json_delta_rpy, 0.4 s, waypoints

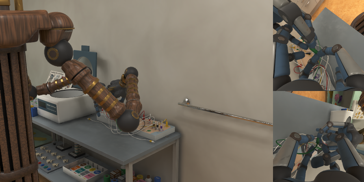R 569 -27 240, 0 71 -71, 71 50 50, 45, tips 0 -33 179, 32 0 179, 0 32 179, -32 0 179. L 570 8 199, 0 -71 -70, -100 1 0, 0, tips 0 8 163, 117 0 176, 0 -8 164, -120 0 176. Base. Camera -650 -1413 755, 71 66 -24, 68 -73 -1

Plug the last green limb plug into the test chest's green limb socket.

{"right": {"position": {"x": -0.3, "y": 8.7, "z": -9.4}, "rotation": {"roll": 0.0, "pitch": -0.2, "yaw": -0.2}, "thumb": {"thumb_x": 0.0, "thumb_y": 0.1, "thumb_z": 0.0}, "index": {"index_x": 0.3, "index_y": 0.0, "index_z": 0.3}, "middle": {"middle_x": 0.0, "middle_y": 0.1, "middle_z": 0.3}, "ring": {"ring_x": -0.3, "ring_y": 0.0, "ring_z": 0.1}}, "left": {"position": {"x": -0.3, "y": -0.3, "z": 0.0}, "thumb": {"thumb_x": 0.0, "thumb_y": -18.6, "thumb_z": -17.9}, "index": {"index_x": -0.4, "index_y": 0.0, "index_z": 0.2}, "middle": {"middle_x": 0.0, "middle_y": 27.1, "middle_z": -27.0}, "ring": {"ring_x": 0.3, "ring_y": 0.0, "ring_z": 0.2}}, "base": {"forward": -0.1, "left": 0.0, "turn_left": 0.0}}
